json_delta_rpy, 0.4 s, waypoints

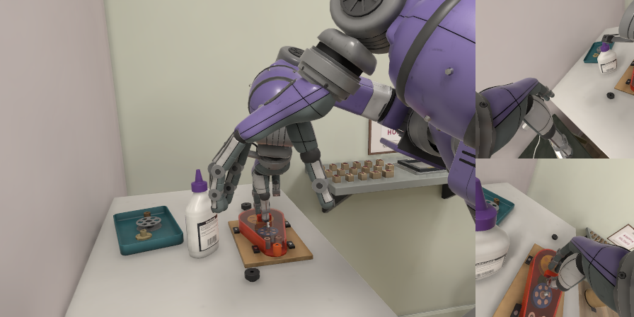R 454 -53 959, 0 0 -100, 6 -100 0, 17, tips 15 31 125, 25 62 126, 7 64 126, -10 43 57. L 458 285 1108, 0 0 -100, -98 20 0, 96, tips 15 12 123, 21 -106 124, 4 -106 125, -13 -107 122. Base. Camera 491 721 1261, 1 -97 -23, -100 0 -5

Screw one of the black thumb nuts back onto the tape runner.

{"right": {"position": {"x": 0.1, "y": -0.2, "z": 28.1}, "rotation": {"roll": 0.0, "pitch": -0.1, "yaw": 0.0}, "grip": 0.24, "thumb": {"thumb_x": 0.0, "thumb_y": -3.6, "thumb_z": -1.0}, "index": {"index_x": -1.0, "index_y": 4.0, "index_z": -1.0}, "middle": {"middle_x": 0.0, "middle_y": 2.0, "middle_z": 0.0}, "ring": {"ring_x": 0.0, "ring_y": -2.5, "ring_z": 8.7}}, "left": {"position": {"x": -0.3, "y": 0.2, "z": 0.4}}, "base": {"forward": -0.1, "left": -0.1, "turn_left": 0.0}}
